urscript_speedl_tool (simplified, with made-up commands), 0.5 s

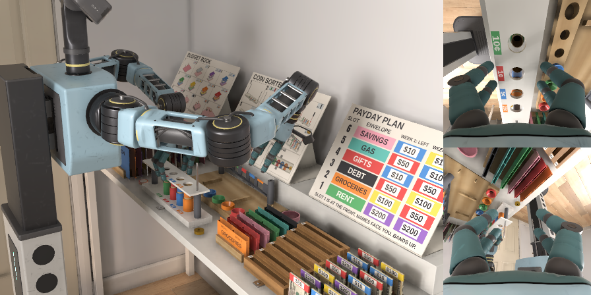R 109 536 1416, -40 90 14, -32 0 -95, 59, tips 19 -38 131, 19 38 131, -19 38 131, -19 -38 131. L -149 675 1670, 0 100 0, 85 0 52, 72, tips 19 44 131, 19 -44 131, -19 -44 131, -19 44 131. Base. Camera 788, 0 34 94, 100 0 0

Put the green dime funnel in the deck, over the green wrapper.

right: speedl(in_tool([0.000, 0.000, 0.000, 0.00, 0.00, 0.00]), a=5)
right: rq_move(119)
right: set_thumb([0.000, 0.000, 0.000])
right: set_index([0.000, 0.000, 0.000])
right: set_middle([0.000, 0.000, 0.000])
right: set_ring([0.000, 0.000, 0.000])
left: speedl(in_tool([-0.107, 0.131, -0.038, 0.00, 0.00, 0.00]), a=5)
left: rq_move(170)
left: set_thumb([0.000, -0.031, -0.002])
left: set_index([0.000, 0.036, -0.003])
left: set_middle([0.000, 0.036, -0.003])
left: set_ring([0.000, -0.036, -0.003])
set_base([0.000, 0.000, 0.000])
